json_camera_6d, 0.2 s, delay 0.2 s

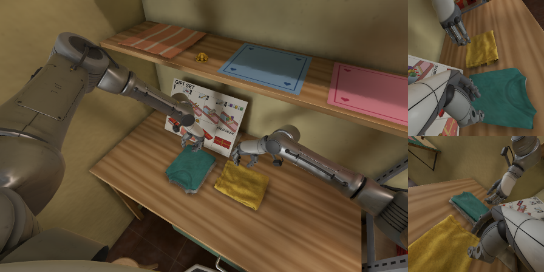R 171 120 801, -2 66 75, -93 -28 23, 30, tips 15 28 134, 25 74 136, 6 73 135, -11 75 131. L -70 52 856, -39 62 68, -92 -28 -28, 30, tips 15 -28 134, 25 -74 135, 7 -74 135, -11 -74 131. Base. Head 16 49. Camera 805, 0 -66 -75
{"right": {"position": [0.171, 0.120, 0.801], "rotation": [-0.358, 0.697, -0.621, -0.933, -0.279, 0.225], "gripper": 0.030, "thumb": [0.015, 0.028, 0.134], "index": [0.025, 0.074, 0.136], "middle": [0.006, 0.073, 0.135], "ring": [-0.011, 0.075, 0.131]}, "left": {"position": [-0.070, 0.052, 0.856], "rotation": [-0.011, 0.733, -0.680, -0.919, -0.276, -0.282], "gripper": 0.030, "thumb": [0.015, -0.028, 0.134], "index": [0.025, -0.074, 0.135], "middle": [0.007, -0.074, 0.135], "ring": [-0.011, -0.074, 0.131]}, "base": [0.000, 0.000, 0.000], "head": [0.280, 0.849]}

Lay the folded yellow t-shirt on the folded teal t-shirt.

{"right": {"position": [0.184, 0.122, 0.800], "rotation": [-0.357, 0.697, -0.622, -0.933, -0.292, 0.209], "gripper": 0.030, "thumb": [0.014, 0.027, 0.134], "index": [0.025, 0.074, 0.136], "middle": [0.007, 0.074, 0.135], "ring": [-0.011, 0.075, 0.131]}, "left": {"position": [-0.050, 0.074, 0.837], "rotation": [0.159, 0.757, -0.634, -0.916, -0.126, -0.380], "gripper": 0.030, "thumb": [0.015, -0.028, 0.134], "index": [0.025, -0.074, 0.135], "middle": [0.007, -0.074, 0.135], "ring": [-0.011, -0.075, 0.131]}, "base": [0.000, 0.000, 0.001], "head": [0.281, 0.849]}
